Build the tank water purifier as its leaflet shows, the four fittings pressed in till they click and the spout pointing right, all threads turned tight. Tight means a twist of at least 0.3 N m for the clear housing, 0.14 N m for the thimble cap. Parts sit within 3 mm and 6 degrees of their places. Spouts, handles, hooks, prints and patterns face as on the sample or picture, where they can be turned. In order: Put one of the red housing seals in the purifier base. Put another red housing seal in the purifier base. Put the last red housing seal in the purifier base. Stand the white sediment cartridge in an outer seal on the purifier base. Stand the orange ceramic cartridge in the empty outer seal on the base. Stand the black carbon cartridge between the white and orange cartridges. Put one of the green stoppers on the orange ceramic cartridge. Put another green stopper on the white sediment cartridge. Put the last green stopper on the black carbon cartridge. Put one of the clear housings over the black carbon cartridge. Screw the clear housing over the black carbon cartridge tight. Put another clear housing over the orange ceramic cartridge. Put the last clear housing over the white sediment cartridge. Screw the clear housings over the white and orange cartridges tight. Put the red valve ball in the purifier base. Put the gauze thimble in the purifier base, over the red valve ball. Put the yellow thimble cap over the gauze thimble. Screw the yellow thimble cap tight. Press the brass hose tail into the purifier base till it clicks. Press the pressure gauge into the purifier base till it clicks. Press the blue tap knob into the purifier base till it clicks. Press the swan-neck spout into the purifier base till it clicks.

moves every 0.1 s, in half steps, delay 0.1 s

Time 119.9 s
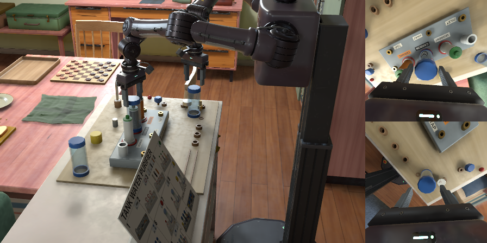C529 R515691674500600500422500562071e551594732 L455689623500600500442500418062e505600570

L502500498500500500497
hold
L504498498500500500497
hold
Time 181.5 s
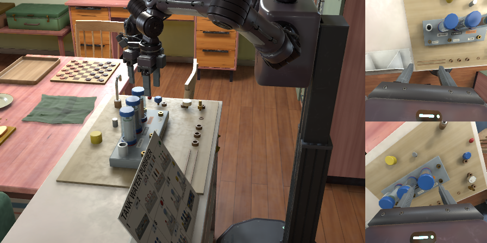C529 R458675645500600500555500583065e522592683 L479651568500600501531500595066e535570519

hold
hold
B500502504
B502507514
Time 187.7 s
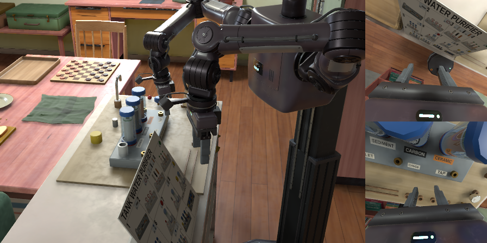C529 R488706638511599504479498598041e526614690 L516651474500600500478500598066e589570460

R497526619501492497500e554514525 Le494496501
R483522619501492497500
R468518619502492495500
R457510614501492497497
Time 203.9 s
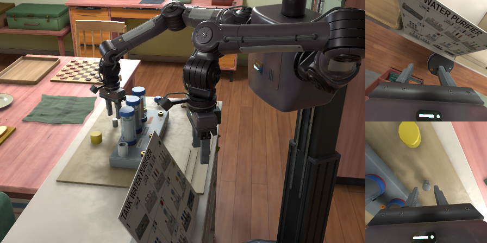C529 R431720648500600500421500561040e496616661 L516651474500600500478500598066e589570460

R502520499
R504508498
hold
R504498500501500502497
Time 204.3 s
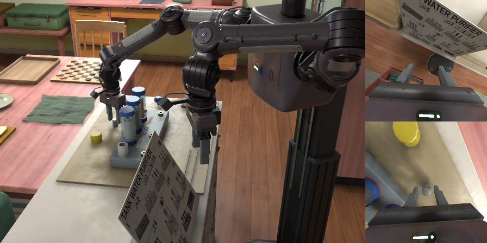C529 R431724649500600500421500561040e496618660 L516651474500600500478500598066e589570460

R504498500501500502496
hold
R502496499500500500497
hold
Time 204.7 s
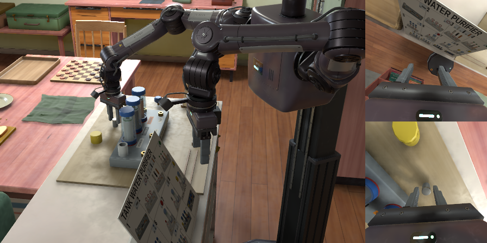C529 R431724649500600500421500561033e496618660 L516651474500600500478500598066e589570460

R504498498500500500497
hold
R504498498500500500497
hold
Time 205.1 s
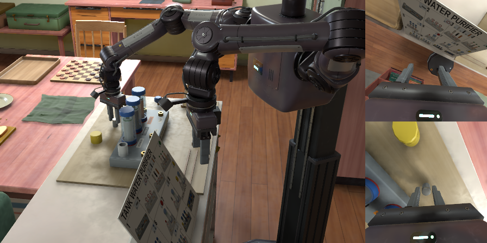C529 R431724649500600500421500561027e496618660 L516651474500600500478500598066e589570460

R504498500500500500497
hold
R504496498500500500497
hold
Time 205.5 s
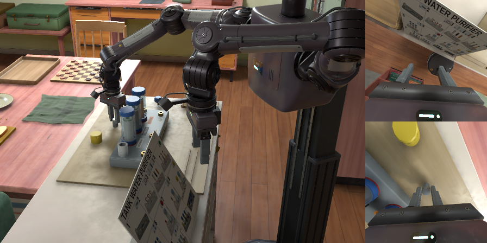C529 R431724649500600500421500561022e496618660 L516651474500600500478500598066e589570460

R502496499500500500497
hold
R504498500
hold
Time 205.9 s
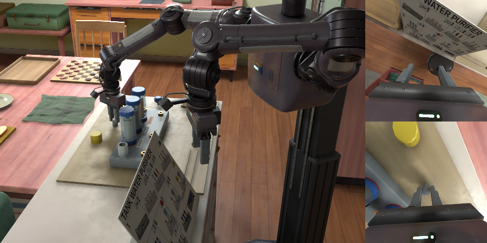C529 R431724649500600500421500561022e496618660 L516651474500600500478500598066e589570460

hold
hold
R503476496
R505450491
R510424471
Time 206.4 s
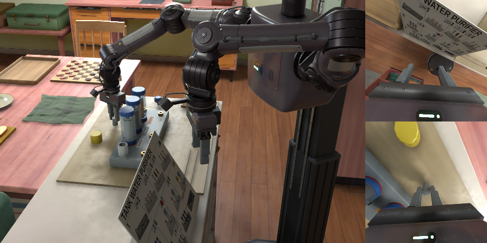C529 R431719648500600500421500561022e497615662 L516651474500600500478500598066e589570460

R518406449
R523398432e505456506
R526400424e500456496
R526402419e497462488
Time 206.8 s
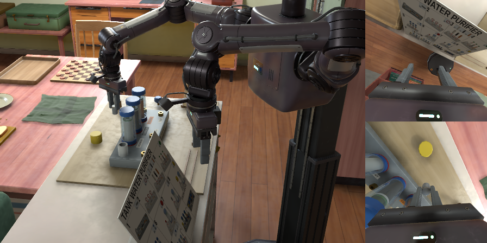C529 R435698634499600500421500561022e499606665 L516651474500600500478500598066e589570460

R526404415e490454474
R527414408e486446460
R530424400e486440451
R533444392e483448442
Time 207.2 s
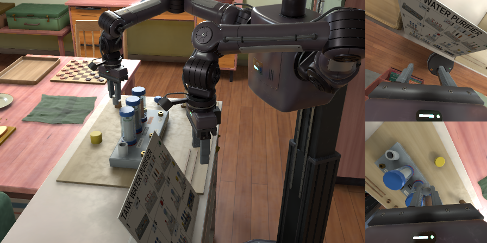C529 R440679614500600500421500561022e498595659 L516651474500600500478500598066e589570460

R534468384e479462432
R533498392e477476429
R529524402e476494432
R522562425
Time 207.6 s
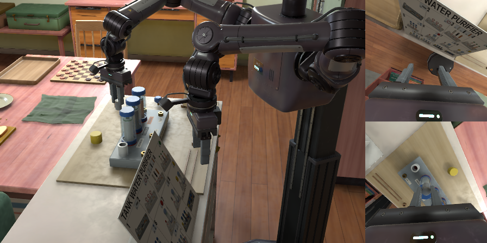C529 R447678590500600500421500561022e493589645 L516651474500600500478500598066e589569460

R515594448
R511596466
R509580476
R506552488
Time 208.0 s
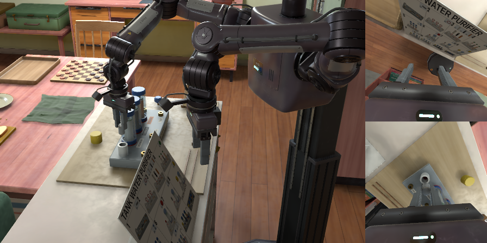C529 R449698580500600500421500561022e489598637 L516651474500600500478500598066e589569460

R504528498
R503512501
R504506503
hold
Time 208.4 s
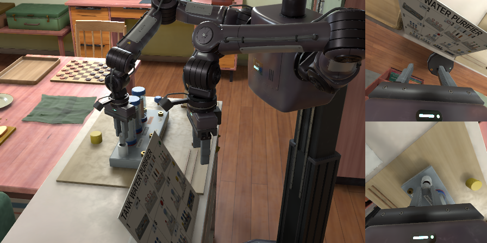C529 R449702580500600500421500561022e488601636 L516651474500600500478500598066e589570460

R501500502
hold
hold
hold
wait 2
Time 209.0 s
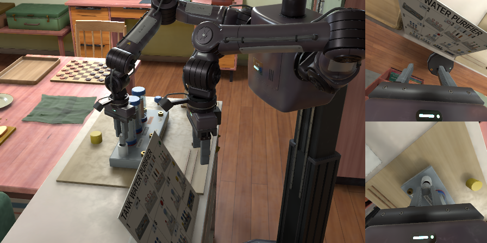C529 R449702580500600500421500561022e488601636 L516651474500600500478500598066e589570460

hold
hold
R502500504
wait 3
R503502501
R500504500
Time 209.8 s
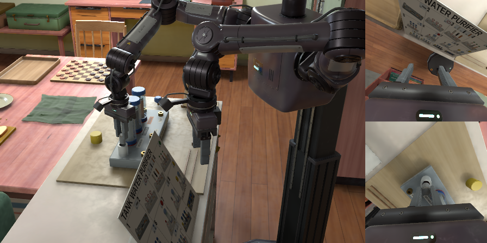C529 R449703580500600500421500561022e488601636 L516651474500600500478500598066e589570460

R500506500
R500506500502500499500
R500506500
R502506499
